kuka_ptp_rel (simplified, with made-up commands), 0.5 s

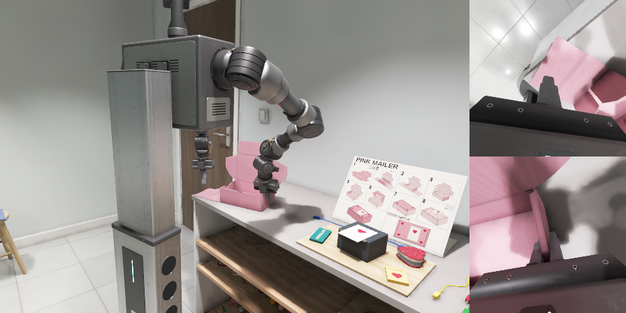R joints 64 16 -117 85 -40 -41 -35, 506 -124 32, 38 3 -92, 9 -100 0, 9. L joints 75 30 -123 91 -47 -11 -8, 459 244 67, -2 -7 -100, 39 -92 5, 0. Torso joints 922. Base. Camera -691 -746 542, 80 55 -22, 57 -82 2

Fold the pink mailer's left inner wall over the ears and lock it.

R: PTP_REL {A1 0.04, A2 0.03, A3 0.01, A4 0.01, A5 -0.01, A6 0.06, A7 -0.01}
R: GRIP(7.5)
L: PTP_REL {A1 -1.82, A2 0.31, A3 -1.94, A4 -4.22, A5 1.22, A6 -0.53, A7 -22.89}
